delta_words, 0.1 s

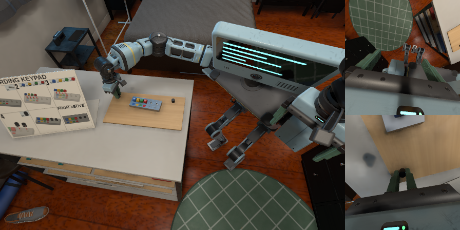R -343 739 621, 0 100 0, -23 0 -97, 18. L 287 393 180, 0 100 0, -56 0 83, 110. Base. Camera 766, -4 84 54, 100 4 0

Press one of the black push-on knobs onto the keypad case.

R right 2 up 23 near 1 close 17 L right 0 B500500500
